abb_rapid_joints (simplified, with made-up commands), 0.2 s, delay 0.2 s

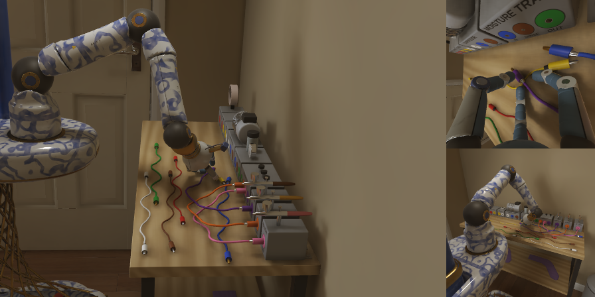R joints -6 58 -33 109 -79 -72 -152, 569 1 25, 43 63 -64, -37 -53 -76, 30, tips 0 -20 147, 24 17 146, -18 10 147. Torso joints 532. Base. Camera 405 -1501 660, 13 93 -35, 99 -11 6
MoveAbsJ [-5.6,58.3,-33.4,108.6,-78.5,-72.0,-151.9], v10, fine, tool0;
g_MoveTo 30.4;
Set_thumb [0.0,-19.5,146.6];
Set_index [23.6,17.5,145.7];
Set_middle [-18.0,10.3,146.7];
Set_torso [531.6];
Set_base [0.0,0.0,0.0];

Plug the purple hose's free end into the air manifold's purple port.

MoveAbsJ [-5.4,59.2,-32.9,107.8,-78.8,-72.1,-151.0], v30, fine, tool0;
g_MoveTo 27.9;
Set_thumb [0.0,-32.5,146.6];
Set_index [11.6,13.4,147.7];
Set_middle [-12.0,6.3,146.7];
